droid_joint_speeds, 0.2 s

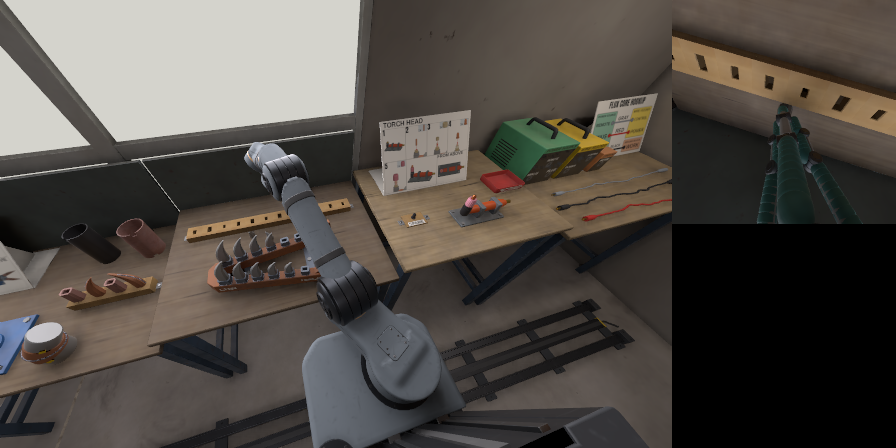R joints -28 11 57 58 -40 66 136, 740 135 56, 25 -26 -93, -77 54 -35, 15. Torso joints 699. Base. Camera 15 148 729, 62 -17 -76, -27 -96 0

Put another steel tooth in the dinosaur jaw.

[0.03, -0.03, -0.17, 0.00, 0.00, 0.19, -0.19, 1.00, 0.000, 0.000, 0.000, 0.00]
